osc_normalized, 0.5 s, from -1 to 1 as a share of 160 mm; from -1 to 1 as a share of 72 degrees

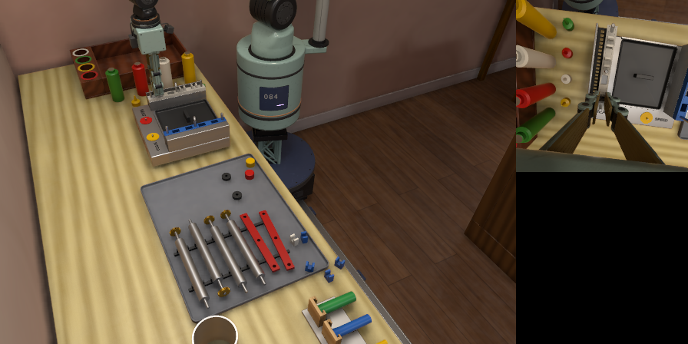R 326 -451 133, 0 0 -100, 95 30 0, 13. Base. Camera 1701 -249 980, -73 8 -68, 11 99 0

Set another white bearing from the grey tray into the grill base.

[0.000, -0.001, -0.053, 0.000, 0.000, 0.000, 0.99, 0.000, 0.000, 0.000]
